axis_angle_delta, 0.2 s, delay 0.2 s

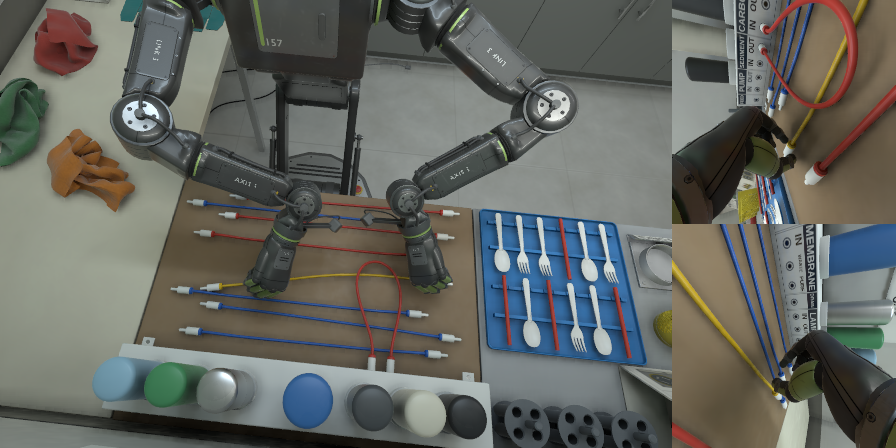R 539 -38 44, 13 -63 -76, 98 20 0, 9, tips 15 30 124, 15 64 125, 6 44 74, -10 40 66, -21 39 59. L 483 351 19, 3 63 -77, -100 5 1, 9, tips 16 -30 124, 15 -65 126, 6 -43 74, -10 -40 66, -21 -39 59. Base. Camera 720 124 810, -40 -1 -92, -10 99 3

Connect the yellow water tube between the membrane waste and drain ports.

right position: 0.0 0.0 0.0; gripper: 0.9; thumb: 0.0 0.0 0.0; index: 0.0 0.0 0.0; middle: 0.0 0.0 0.0; ring: 0.0 0.0 0.0; little: 0.0 0.0 0.0
left position: 0.0 -0.1 -0.6; rotation: -0.75 -0.50 -0.44 0.1; gripper: 0.9; thumb: 0.0 0.0 0.0; index: -0.1 0.0 0.0; middle: 0.0 0.0 0.0; ring: 0.0 0.0 0.0; little: 0.0 0.0 0.0
base: 0.0 0.0 0.0
